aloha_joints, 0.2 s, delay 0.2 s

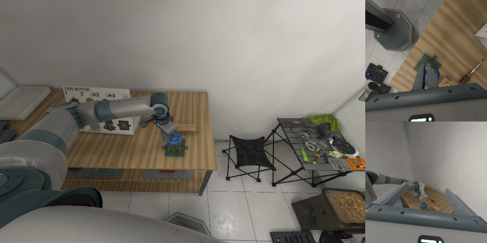R joints 21 39 36 125 -60 88 -4, 442 -312 1435, 35 93 -7, 89 -36 -27, 128. L joints 53 45 -71 120 64 -95 39, 484 216 1005, 0 0 -100, 50 86 0, 8. Torso joints 924. Base. Head 16 51. Camera 128 20 1643, 61 18 -77, 28 -96 0
[0.921, 0.787, -1.240, 2.094, 1.108, -1.657, 0.683, 0.06, 0.369, 0.672, 0.627, 2.186, -1.048, 1.529, -0.066, 1.00, 0.924, 0.000, 0.000, 0.000, 0.283, 0.883]

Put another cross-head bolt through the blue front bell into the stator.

[0.909, 0.784, -1.247, 2.083, 1.093, -1.645, 0.678, 0.00, 0.369, 0.672, 0.627, 2.186, -1.048, 1.529, -0.066, 1.00, 0.924, 0.000, 0.000, 0.000, 0.285, 0.883]
